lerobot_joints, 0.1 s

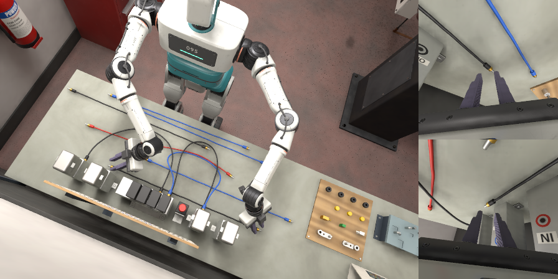R joints 95 -5 -121 53 -107 89 -61, 640 -140 57, 37 -60 -71, 85 52 0, 30. L joints 97 43 -116 54 -103 66 -104, 647 536 52, 26 43 -87, -85 52 0, 30. Torso joints 378. Base. Camera 780 214 1241, -33 -1 -94, -37 92 12
{"right_j1.pos": 95.1, "right_j2.pos": -4.8, "right_j3.pos": -120.6, "right_j4.pos": 53.5, "right_j5.pos": -107.5, "right_j6.pos": 88.7, "right_j7.pos": -60.7, "right_grip.pos": 24, "left_j1.pos": 97.0, "left_j2.pos": 43.4, "left_j3.pos": -116.5, "left_j4.pos": 53.6, "left_j5.pos": -102.6, "left_j6.pos": 65.5, "left_j7.pos": -104.5, "left_grip.pos": 24, "t1.pos": 378.4, "forward.pos": 0.0, "left.pos": 0.0, "turn_left.pos": 0.0}

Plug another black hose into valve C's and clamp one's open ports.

{"right_j1.pos": 95.2, "right_j2.pos": -4.8, "right_j3.pos": -120.6, "right_j4.pos": 53.5, "right_j5.pos": -107.4, "right_j6.pos": 88.7, "right_j7.pos": -60.7, "right_grip.pos": 24, "left_j1.pos": 94.1, "left_j2.pos": 41.9, "left_j3.pos": -116.3, "left_j4.pos": 50.5, "left_j5.pos": -102.5, "left_j6.pos": 63.7, "left_j7.pos": -103.8, "left_grip.pos": 24, "t1.pos": 378.4, "forward.pos": 0.2, "left.pos": 0.0, "turn_left.pos": 0.0}
